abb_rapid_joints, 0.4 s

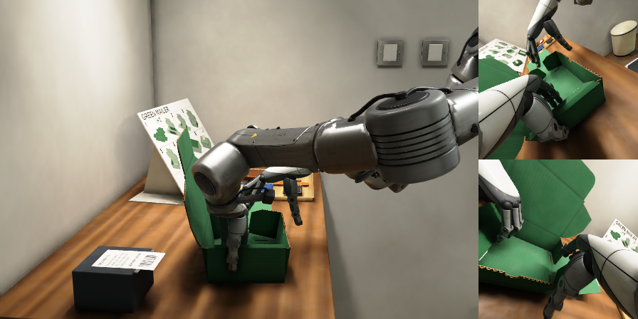R joints 31 13 -52 105 -12 -94 69, 611 -28 75, 18 -3 -98, 97 -17 18, 104, tips 8 -13 131, 25 111 135, 7 115 134, -11 115 130. L joints 60 46 -68 83 104 -54 -54, 668 153 43, 0 0 -100, -1 100 0, 50, tips 13 -17 134, 25 -84 135, 6 -84 136, -11 -84 131. Torso joints 779. Base. Camera 538 1118 463, 12 -97 -22, -99 -13 -1
T_ROB_R: MoveAbsJ [30.9,13.2,-52.4,104.9,-12.0,-94.3,68.7], vmax, fine, tool0;
T_ROB_R: g_MoveTo 103.7;
T_ROB_R: Set_thumb [8.4,-13.2,131.5];
T_ROB_R: Set_index [24.5,111.5,135.1];
T_ROB_R: Set_middle [6.8,115.1,134.0];
T_ROB_R: Set_ring [-11.4,115.3,129.9];
T_ROB_L: MoveAbsJ [59.9,45.8,-67.6,82.7,103.8,-54.5,-53.6], vmax, fine, tool0;
T_ROB_L: g_MoveTo 50.5;
T_ROB_L: Set_thumb [13.1,-17.3,134.3];
T_ROB_L: Set_index [25.4,-84.3,135.1];
T_ROB_L: Set_middle [6.3,-83.6,135.7];
T_ROB_L: Set_ring [-11.4,-84.4,131.1];
Set_torso [778.9];
Set_base [0.0,0.0,0.0];

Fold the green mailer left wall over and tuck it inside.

T_ROB_R: MoveAbsJ [33.9,16.0,-49.9,103.7,-5.0,-87.7,62.3], vmax, fine, tool0;
T_ROB_R: Set_thumb [7.1,-28.0,124.3];
T_ROB_R: Set_index [25.4,129.0,125.2];
T_ROB_R: Set_middle [6.8,129.0,124.7];
T_ROB_R: Set_ring [-11.4,128.5,121.0];
T_ROB_L: MoveAbsJ [59.5,47.0,-68.4,84.7,100.6,-50.4,-45.9], vmax, fine, tool0;
T_ROB_L: g_MoveTo 47.2;
T_ROB_L: Set_thumb [13.1,-20.1,133.2];
T_ROB_L: Set_index [24.8,-82.3,134.6];
T_ROB_L: Set_middle [6.3,-83.5,135.7];
T_ROB_L: Set_ring [-11.3,-84.2,131.9];
